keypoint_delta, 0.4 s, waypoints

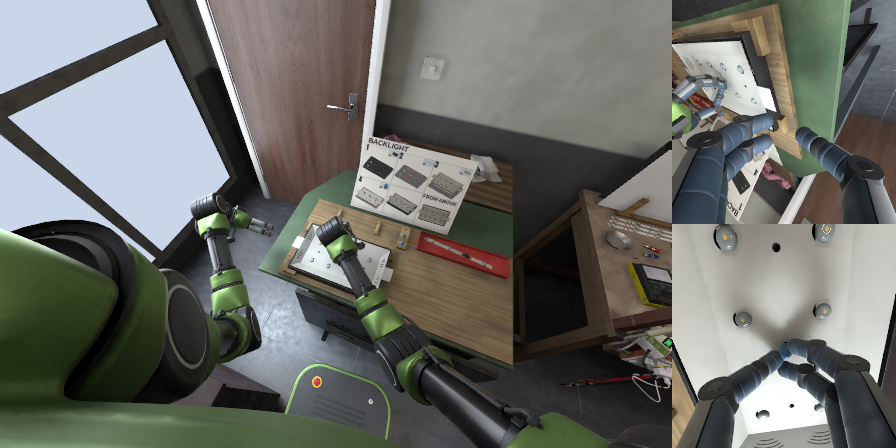R 15 818 436, -2 100 -7, -38 -7 -92, 0, tips 0 -9 145, 12 12 147, -12 0 143. L -245 752 504, 69 72 10, -64 54 54, 22, tips 0 20 145, 12 -19 147, -12 -19 147. Base. Camera 1710, 0 82 58, 100 0 0

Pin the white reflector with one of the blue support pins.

R501503500501499500501499500t500509496i500482492m500498498 L500500500503498497497503502t500500500i500500500m500500500 B500500500
